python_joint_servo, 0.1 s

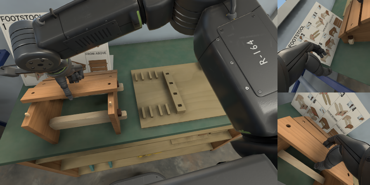R joints 114 -3 -104 95 88 -77 101, 442 122 924, -22 3 -98, 97 -5 -22, 51, tips 13 5 105, 20 69 106, 5 69 105, -8 37 47, -18 35 43. L joints 102 71 -96 74 118 -69 -45, 559 416 950, 0 0 -100, -71 71 0, 42, tips 12 -12 104, 20 -67 105, 6 -67 105, -8 -34 55, -18 -33 50. Torso joints 608. Base. Head -13 53. Camera 137 -25 1270, 57 -13 -81, -22 -98 0
right.servo_j([1.997, -0.050, -1.814, 1.653, 1.540, -1.343, 1.764])
right.gripper.move(0.051)
right.move_thumb(0.013, 0.005, 0.105)
right.move_index(0.020, 0.069, 0.106)
right.move_middle(0.005, 0.069, 0.105)
right.move_ring(-0.008, 0.037, 0.047)
right.move_little(-0.018, 0.035, 0.043)
left.servo_j([1.784, 1.233, -1.669, 1.294, 2.060, -1.202, -0.787])
left.gripper.move(0.042)
left.move_thumb(0.012, -0.012, 0.104)
left.move_index(0.020, -0.067, 0.105)
left.move_middle(0.006, -0.067, 0.105)
left.move_ring(-0.008, -0.034, 0.055)
left.move_little(-0.018, -0.033, 0.050)
torso.move(0.608)
base.move(0.000, 0.000, 0.000)
head.move(-0.224, 0.930)

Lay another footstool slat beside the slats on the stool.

right.servo_j([1.991, -0.053, -1.819, 1.653, 1.537, -1.343, 1.766])
right.gripper.move(0.036)
right.move_thumb(0.014, 0.021, 0.104)
right.move_index(0.020, 0.062, 0.105)
right.move_middle(0.005, 0.061, 0.104)
right.move_ring(-0.008, 0.036, 0.047)
right.move_little(-0.018, 0.035, 0.044)
left.gripper.move(0.043)
left.move_thumb(0.012, -0.011, 0.104)
left.move_little(-0.017, -0.033, 0.049)
head.move(-0.222, 0.929)
